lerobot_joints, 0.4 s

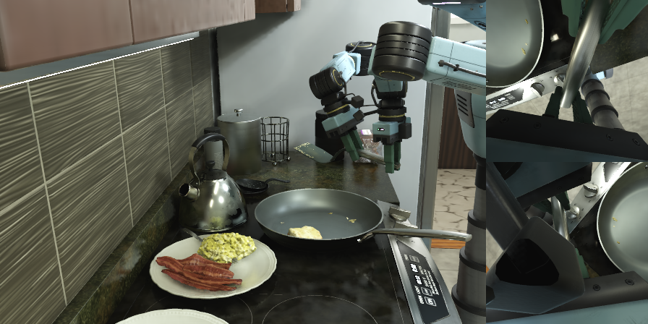R joints 94 16 -98 91 -60 82 -72, 361 8 135, -41 15 -90, 58 80 -13, 20. L joints 109 22 -110 128 101 -73 65, 278 68 119, -6 7 -100, -58 -82 -3, 21. Torso joints 352. Camera 467 1276 517, 15 -94 -30, -99 -15 -4
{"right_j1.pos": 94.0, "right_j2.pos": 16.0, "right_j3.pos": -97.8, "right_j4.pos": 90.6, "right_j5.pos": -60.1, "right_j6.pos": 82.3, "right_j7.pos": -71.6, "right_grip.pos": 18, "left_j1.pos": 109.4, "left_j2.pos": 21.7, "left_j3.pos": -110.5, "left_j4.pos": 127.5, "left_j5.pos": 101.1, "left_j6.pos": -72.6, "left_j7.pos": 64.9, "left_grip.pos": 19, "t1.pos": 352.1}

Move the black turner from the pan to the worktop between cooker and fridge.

{"right_j1.pos": 94.0, "right_j2.pos": 16.0, "right_j3.pos": -97.8, "right_j4.pos": 90.6, "right_j5.pos": -60.1, "right_j6.pos": 82.3, "right_j7.pos": -71.6, "right_grip.pos": 1, "left_j1.pos": 109.4, "left_j2.pos": 21.7, "left_j3.pos": -110.4, "left_j4.pos": 127.5, "left_j5.pos": 101.1, "left_j6.pos": -72.7, "left_j7.pos": 64.9, "left_grip.pos": 52, "t1.pos": 352.2}
